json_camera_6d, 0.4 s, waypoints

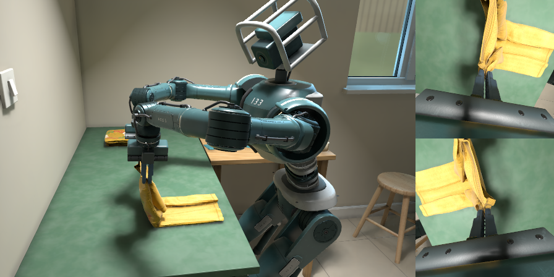R -220 72 1165, -3 99 14, -98 0 -19, 4. L -180 119 1024, -10 89 44, 98 1 20, 5. Base. Camera 616, 3 -94 -33
{"right": {"position": [-0.220, 0.072, 1.165], "rotation": [0.188, 0.140, -0.972, -0.982, 0.000, -0.190], "gripper": 0.004}, "left": {"position": [-0.180, 0.119, 1.024], "rotation": [-0.176, -0.455, 0.873, 0.979, 0.010, 0.203], "gripper": 0.005}, "base": [0.000, 0.000, 0.000]}

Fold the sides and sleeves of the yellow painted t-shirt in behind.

{"right": {"position": [-0.263, 0.091, 1.164], "rotation": [0.189, 0.149, -0.971, -0.980, -0.040, -0.196], "gripper": 0.004}, "left": {"position": [-0.223, 0.138, 1.022], "rotation": [-0.180, -0.461, 0.869, 0.974, 0.038, 0.222], "gripper": 0.005}, "base": [0.000, 0.000, 0.000]}
